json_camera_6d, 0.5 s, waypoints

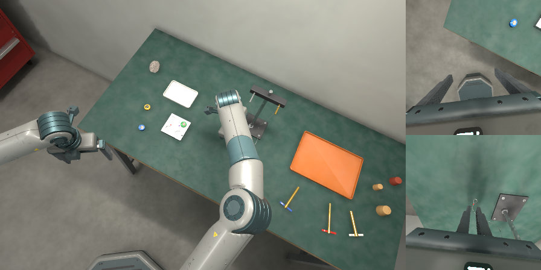R 138 32 1028, 23 51 83, 50 -79 35, 16. L -392 79 909, -7 38 92, 99 -7 11, 128. Camera 1002, 7 -37 -92
{"right": {"position": [0.138, 0.032, 1.028], "rotation": [-0.837, -0.329, 0.436, 0.496, -0.793, 0.354], "gripper": 0.016}, "left": {"position": [-0.392, 0.079, 0.909], "rotation": [-0.107, -0.924, 0.368, 0.992, -0.073, 0.105], "gripper": 0.128}}

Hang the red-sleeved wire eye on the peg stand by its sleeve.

{"right": {"position": [0.147, 0.051, 1.058], "rotation": [-0.864, -0.284, 0.416, 0.445, -0.818, 0.365], "gripper": 0.016}, "left": {"position": [-0.392, 0.079, 0.909], "rotation": [-0.107, -0.924, 0.367, 0.992, -0.073, 0.104], "gripper": 0.128}}
